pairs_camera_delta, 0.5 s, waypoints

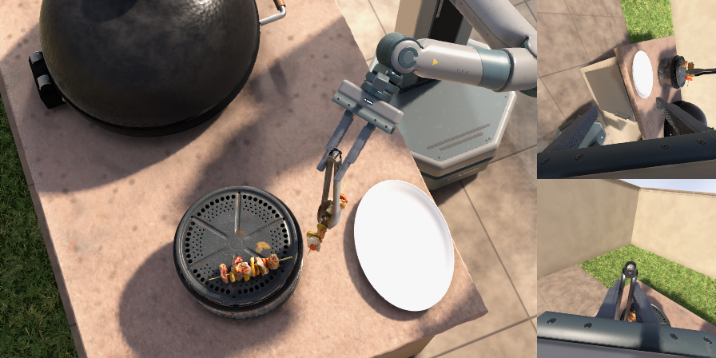R 122 -17 1576, -49 86 16, -82 -52 24, 27. L 807 -30 1855, -66 36 66, -73 -13 -67, 128. Camera 2080, -5 -35 -94

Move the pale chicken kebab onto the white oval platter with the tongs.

R: position x=+92 y=+35 z=+32 rotation rx=-1.2 ry=-8.0 rz=-21.2 grip=-9 | L: position x=+0 y=+0 z=+0
